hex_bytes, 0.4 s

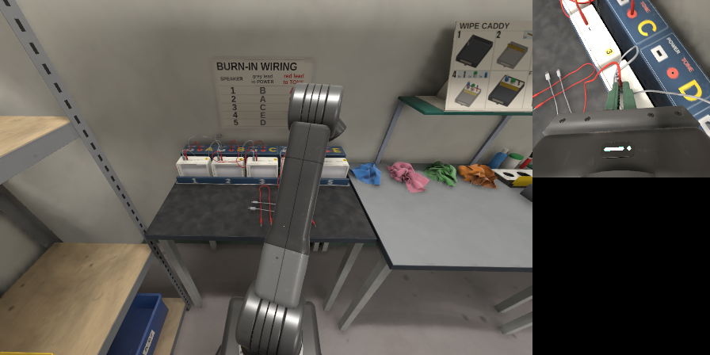R 128 489 769, -56 78 28, 44 0 90, 6. Base. Head 3 38. Camera 623, 0 62 79, 100 0 0

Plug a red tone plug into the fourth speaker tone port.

82080D7CD800800800D3E800800800800800
